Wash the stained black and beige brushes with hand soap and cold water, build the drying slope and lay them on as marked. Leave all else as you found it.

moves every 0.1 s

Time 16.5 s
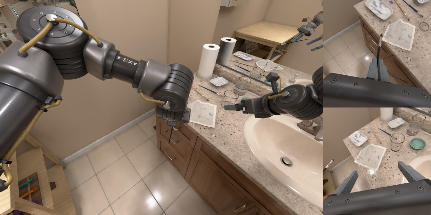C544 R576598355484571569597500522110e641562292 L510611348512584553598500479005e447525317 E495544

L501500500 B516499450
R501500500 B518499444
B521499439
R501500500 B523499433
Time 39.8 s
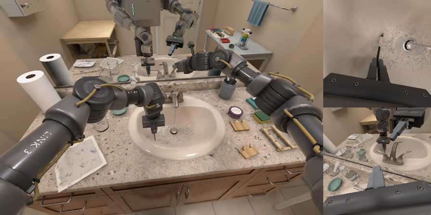C544 R513594431447547570580500560000e586569331 L486662366500600506599500512005e448563323 E495544

L492496504
L494497488
L499498476
L504500472
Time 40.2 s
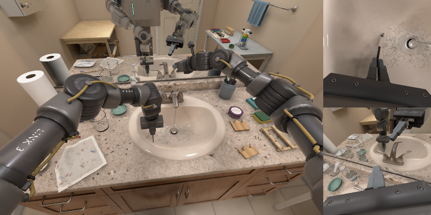C544 R513594431447547570580500560000e586569331 L484661362499600507599500512005e444561324 E495544

L507502480
L508504494
L505504512
L501503525
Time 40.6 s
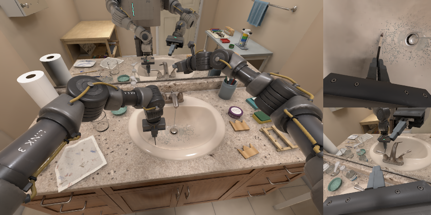C544 R513594431447547570580500560000e586569331 L486662362499600507599500512005e444562323 E495544

L496499527
L492497520
L492496504
L494497488
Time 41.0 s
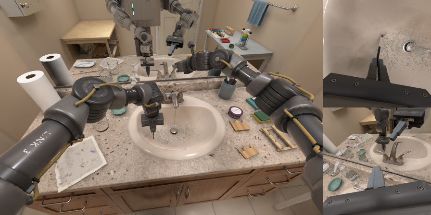C544 R513594431447547570580500560000e586569331 L484661367500600507599500512005e448563323 E495544

L499498476
L503500472
L507502480
L508504494
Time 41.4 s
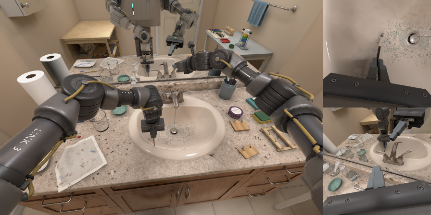C544 R513594431447547570580500560000e586569331 L486661359499600507599500512005e442562324 E495544

L505504512
L501503525
L495499527
L493497520
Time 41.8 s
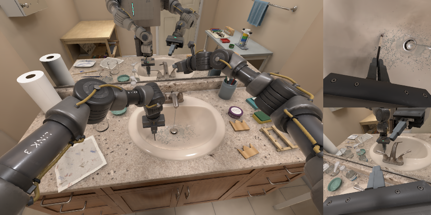C544 R513594431447547570580500560000e586569331 L485662367499600506599500512005e448564322 E495544

L492496504
L494497488
L499498476
L503500472e485493502
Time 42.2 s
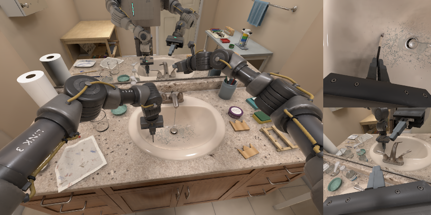C544 R513594431447547570580500560000e586569331 L484661364499600507599500512005e443562323 E495544

L507502480
L508504494
L506504512
L501503524
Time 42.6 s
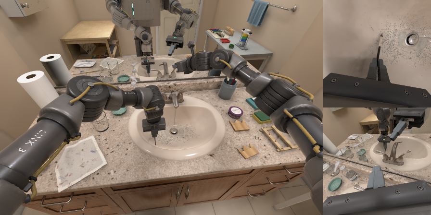C544 R513594431447547570580500560000e586569331 L486662362499600507599500512005e445563323 E495544

L495500527
L492497520
L492496504
L494497488
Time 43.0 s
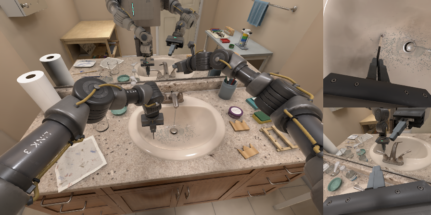C544 R513594431447547570580500560000e586569331 L484661367500600507599500512005e448564323 E495544

L499498476
L503499472
L507502480
L508504494
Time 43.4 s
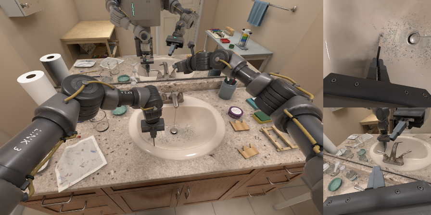C544 R513594431447547570580500560000e586569331 L486661359499600507599500512005e442562324 E495544

L505505512
L501503525
L496499527
L493496521
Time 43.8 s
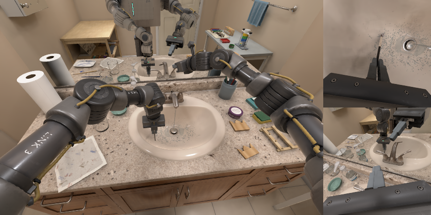C544 R513594431447547570580500560000e586569331 L486662366499600506599500512005e448564322 E495544

L494497512
hold
L499500501
hold
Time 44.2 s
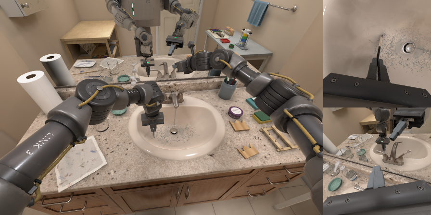C544 R513594431447547570580500560000e586569331 L485661370500600507599500512005e449564322 E495544

hold
hold
hold
hold
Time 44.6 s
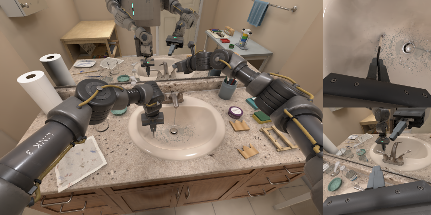C544 R513594431447547570580500560000e586569331 L485661370500600507599500512005e449564322 E495544

L497500492
L496499483
L499499474
L504499472
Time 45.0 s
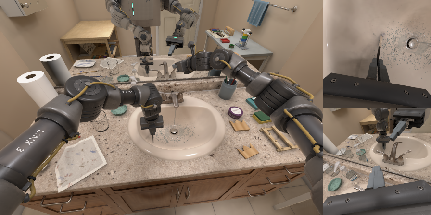C544 R513594431447547570580500560000e586569331 L484661364499600507599500512005e443563323 E495544

L507501480
L508504494
L506505512
L501503525
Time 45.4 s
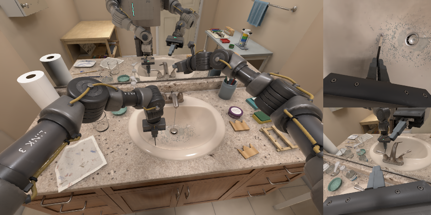C544 R513594431447547570580500560000e586569331 L487662362499600507599500512005e444564323 E495544

L495499527
L493496520
L492496504
L494497488
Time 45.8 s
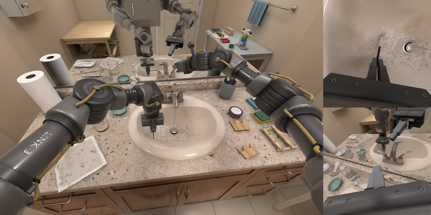C544 R513594431447547570580500560000e586569331 L484661368500600507599500512005e448564323 E495544

L499499475
L504500472e486492502
L507502481e497496500
L507503494e506501499
